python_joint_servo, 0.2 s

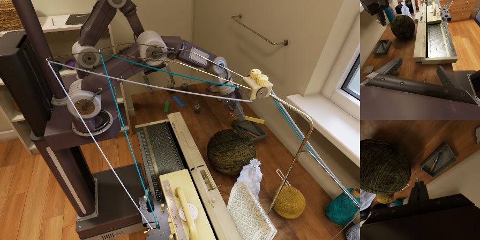R joints 0 52 68 -28 36 53, 658 -260 173, 44 -28 -85, 55 83 2, 3. L joints 16 32 128 71 55 -2, 388 69 180, 16 -76 -63, -94 9 -34, 110. Torso joints 623. Camera 191 -892 789, 22 73 -65, 96 -29 0
right.servo_j([0.002, 0.910, 1.187, -0.492, 0.620, 0.930])
right.gripper.move(0.003)
left.servo_j([0.277, 0.559, 2.236, 1.239, 0.964, -0.026])
left.gripper.move(0.110)
torso.move(0.623)

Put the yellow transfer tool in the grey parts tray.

right.servo_j([-0.028, 1.010, 1.104, -0.498, 0.514, 1.239])
right.gripper.move(0.000)
left.servo_j([0.277, 0.559, 2.236, 1.238, 0.966, -0.026])
